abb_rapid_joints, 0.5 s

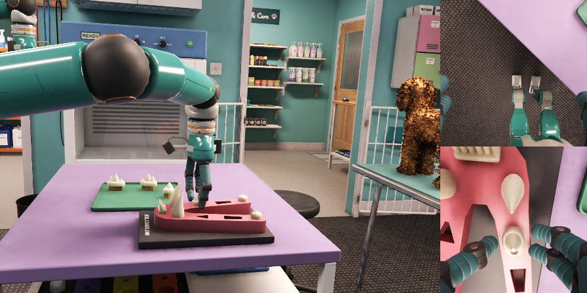R joints 112 83 -90 82 104 -81 -35, 565 -398 62, 1 1 -100, 54 84 1, 32, tips 0 -25 146, 12 26 146, -12 23 146. L joints 144 69 -87 101 -58 98 -26, 455 154 267, 0 0 -100, 0 -100 0, 126, tips 0 75 145, 12 -74 147, -12 -74 147. Torso joints 388. Camera -52 -933 332, 77 61 -18, 62 -78 4
T_ROB_R: MoveAbsJ [112.5,83.0,-90.1,82.3,103.9,-80.8,-34.5], vmax, fine, tool0;
T_ROB_R: g_MoveTo 32.3;
T_ROB_R: Set_thumb [0.0,-25.0,145.7];
T_ROB_R: Set_index [11.5,25.9,146.5];
T_ROB_R: Set_middle [-11.5,22.9,146.4];
T_ROB_L: MoveAbsJ [144.5,69.4,-86.7,101.2,-58.3,98.0,-26.3], vmax, fine, tool0;
T_ROB_L: g_MoveTo 126.1;
T_ROB_L: Set_thumb [0.0,75.1,145.4];
T_ROB_L: Set_index [11.5,-74.0,146.6];
T_ROB_L: Set_middle [-11.5,-74.0,146.5];
Set_torso [388.4];

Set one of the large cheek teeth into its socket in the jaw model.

T_ROB_R: MoveAbsJ [119.4,77.9,-90.2,80.4,105.7,-86.3,-23.9], vmax, fine, tool0;
T_ROB_R: g_MoveTo 37.6;
T_ROB_R: Set_thumb [0.0,-27.7,145.7];
T_ROB_R: Set_index [11.5,27.4,146.5];
T_ROB_R: Set_middle [-11.5,26.9,146.4];
T_ROB_L: MoveAbsJ [144.4,69.4,-86.7,101.1,-58.3,98.0,-26.4], vmax, fine, tool0;
